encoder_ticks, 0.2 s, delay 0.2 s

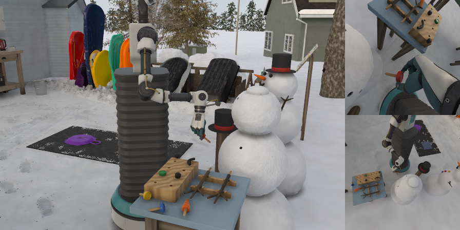R joints -10 30 97 13 -93 121, 303 -448 817, 19 28 -94, -41 -85 -33, 18, tips 15 24 125, 15 69 125, 6 45 63, -10 43 57, -22 41 51. Torso joints 460. Base. Camera -36 -2144 1451, 9 95 -28, 100 -10 0
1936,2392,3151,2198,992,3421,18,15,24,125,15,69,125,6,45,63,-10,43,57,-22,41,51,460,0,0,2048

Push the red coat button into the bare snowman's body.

1979,2287,3144,2177,1023,3594,3,16,32,123,16,62,124,6,45,63,-10,42,57,-21,41,52,460,0,0,2048
